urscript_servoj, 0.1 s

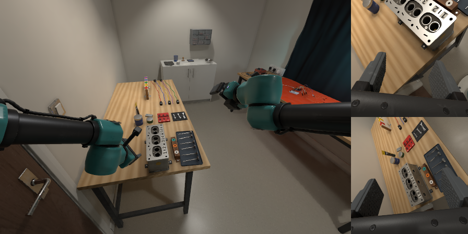R joints -10 1 127 -96 4 -60, 571 -201 462, 80 26 -54, -14 -80 -59, 94. L joints -16 5 134 76 -20 53, 455 184 280, 74 -10 -66, -55 -66 -51, 70. Camera 57 -1 737, 81 -1 -59, -1 -100 0
servoj([-0.1695, 0.0137, 2.2121, -1.6792, 0.0742, -1.0506]) # right
rq_move(0) # right
servoj([-0.2785, 0.0896, 2.3428, 1.3195, -0.3466, 0.9202]) # left
rq_move(65) # left

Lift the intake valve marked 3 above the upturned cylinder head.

servoj([-0.2945, 0.1720, 2.2844, 1.4147, -0.3643, 0.8045]) # left
rq_move(157) # left
